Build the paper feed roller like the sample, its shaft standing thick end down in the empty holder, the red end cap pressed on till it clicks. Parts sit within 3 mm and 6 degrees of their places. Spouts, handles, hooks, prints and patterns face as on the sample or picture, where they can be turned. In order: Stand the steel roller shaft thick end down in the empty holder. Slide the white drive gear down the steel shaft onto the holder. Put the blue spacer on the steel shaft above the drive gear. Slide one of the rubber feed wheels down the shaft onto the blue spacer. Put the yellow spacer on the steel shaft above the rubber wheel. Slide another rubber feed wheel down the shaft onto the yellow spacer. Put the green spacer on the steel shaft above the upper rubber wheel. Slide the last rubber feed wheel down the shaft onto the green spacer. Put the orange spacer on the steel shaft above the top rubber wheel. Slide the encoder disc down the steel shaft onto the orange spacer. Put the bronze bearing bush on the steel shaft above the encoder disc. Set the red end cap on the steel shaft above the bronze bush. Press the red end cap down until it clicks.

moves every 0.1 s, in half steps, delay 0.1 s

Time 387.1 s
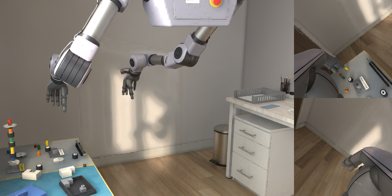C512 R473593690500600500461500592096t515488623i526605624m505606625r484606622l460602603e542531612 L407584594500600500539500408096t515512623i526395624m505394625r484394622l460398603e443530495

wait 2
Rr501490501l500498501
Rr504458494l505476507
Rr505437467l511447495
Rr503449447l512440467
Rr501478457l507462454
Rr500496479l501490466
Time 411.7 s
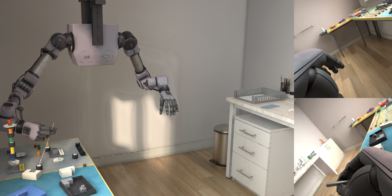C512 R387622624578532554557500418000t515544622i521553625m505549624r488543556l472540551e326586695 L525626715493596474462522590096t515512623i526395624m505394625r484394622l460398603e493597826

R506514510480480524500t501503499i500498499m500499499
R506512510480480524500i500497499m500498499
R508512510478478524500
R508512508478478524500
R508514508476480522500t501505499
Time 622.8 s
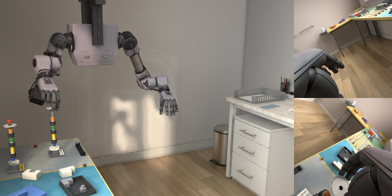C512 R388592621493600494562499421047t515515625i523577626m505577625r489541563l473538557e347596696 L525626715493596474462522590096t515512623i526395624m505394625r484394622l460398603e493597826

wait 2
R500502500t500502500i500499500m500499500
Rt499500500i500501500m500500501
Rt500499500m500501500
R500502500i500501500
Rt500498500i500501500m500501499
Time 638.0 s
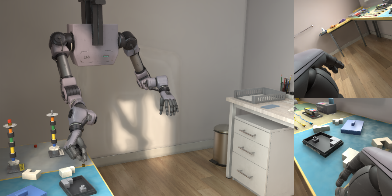C512 R428643587551582474443510419000t515538623i521553624m505544568r489541561l473538555e393594697 L525626715493596474462522590096t515512623i526395624m505394625r484394622l460398603e493597826

Ri500498501
Rt500497501i500503501l500500501
Rt500493500i501509500
Rt500490500i501512500
Rt500490500i501511500
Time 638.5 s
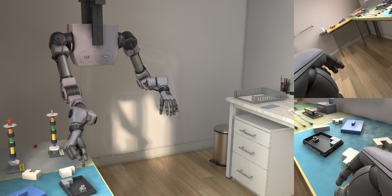C512 R428643587551582474443510419001t515534624i521558626m505544574r489540566l473538560e393594697 L525626715493596474462522590096t515512623i526395624m505394625r484394622l460398603e493597826

hold
hold
hold
Ri500501500
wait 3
R498506500498500498500
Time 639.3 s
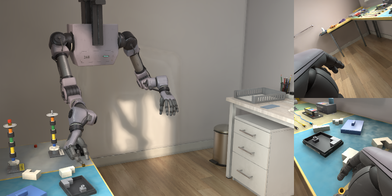C512 R428643587551582474443510419015t515526624i522567626m505544574r489540566l473538560e393594697 L525626715493596474462522590096t515512623i526395624m505394625r484394622l460398603e493597826

R494512500498500496500
R492520502498500496500
R494520502498500496500
R498520500
R498516500
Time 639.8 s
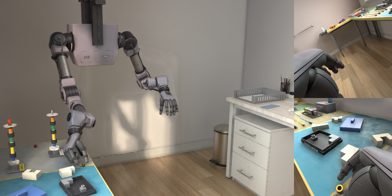C512 R427647587554580473443511419015t515526624i522567626m505544574r489540566l473538560e391595697 L525626715493596474462522590096t515512623i526395624m505394625r484394622l460398603e493597826

hold
hold
R500504502i500501500
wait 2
R500500500502498502500t499500500
R500496500504494506500i500501500
R500492498506490514500
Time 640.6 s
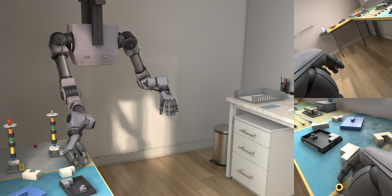C512 R427648587553580474444511418014t515526624i522567626m505544574r489540566l473538560e391595697 L525626715493596474462522590096t515512623i526395624m505394625r484394622l460398603e493597826

R502490498506484520500
R504490496508482524500
R504492496508480528500
R504494496506480528500
R504496498506480528500
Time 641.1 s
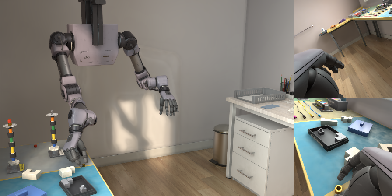C512 R427646586539591486455505411015t515526624i522567626m505544574r489540566l473538560e394591693 L525626715493596474462522590096t515512623i526395624m505394625r484394622l460398603e493597826

R504498498506480526500
R506500498504480526500
R506500498502478528500
R506500500502480528500
R504502500502482526500
